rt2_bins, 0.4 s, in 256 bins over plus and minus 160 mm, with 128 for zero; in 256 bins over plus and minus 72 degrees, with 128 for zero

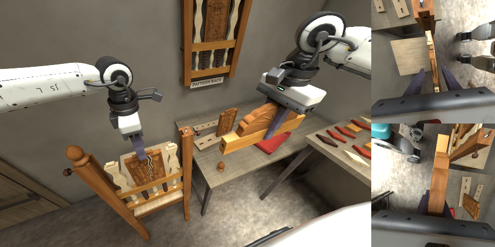R 346 -360 398, 0 0 -100, 100 4 0, 23. L 473 15 326, 0 0 -100, -100 -4 0, 56. Base. Head -20 41. Camera 149 -29 697, 70 -26 -66, -34 -94 0

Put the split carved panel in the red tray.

0 128 128 128 128 128 128 228 128 129 96 128 128 128 144 128 128 128 128 128
